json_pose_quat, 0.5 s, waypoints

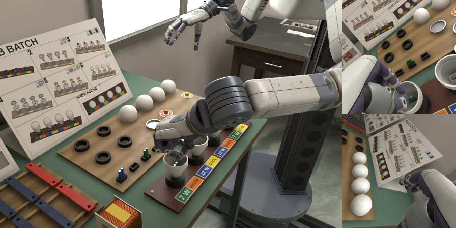R 449 30 987, 30 16 -94, 83 44 34, 96, tips 15 -12 123, 21 106 124, 4 106 125, -13 107 122, -28 104 102. L 479 555 916, 3 -6 -100, -84 54 -6, 0, tips 16 -38 123, 17 -54 123, 6 -43 72, -10 -41 64, -21 -39 57. Base. Camera 489 1061 1358, 0 -84 -55, -100 -1 1
{"right": {"position": [0.449, 0.030, 0.987], "rotation": [0.089, 0.507, 0.845, 0.146], "gripper": 0.096, "thumb": [0.015, -0.012, 0.123], "index": [0.021, 0.106, 0.124], "middle": [0.004, 0.106, 0.125], "ring": [-0.013, 0.107, 0.122], "little": [-0.028, 0.104, 0.102]}, "left": {"position": [0.479, 0.555, 0.916], "rotation": [0.000, -0.476, 0.879, -0.033], "gripper": 0.000, "thumb": [0.016, -0.038, 0.123], "index": [0.017, -0.054, 0.123], "middle": [0.006, -0.043, 0.072], "ring": [-0.010, -0.041, 0.064], "little": [-0.021, -0.039, 0.057]}, "base": [0.000, 0.000, 0.000]}

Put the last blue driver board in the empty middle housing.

{"right": {"position": [0.449, 0.030, 0.988]}, "left": {"position": [0.555, 0.555, 0.936], "rotation": [0.012, -0.469, 0.883, -0.034], "gripper": 0.007, "thumb": [0.015, -0.030, 0.124], "index": [0.016, -0.064, 0.125], "middle": [0.006, -0.044, 0.072], "little": [-0.021, -0.039, 0.058]}}
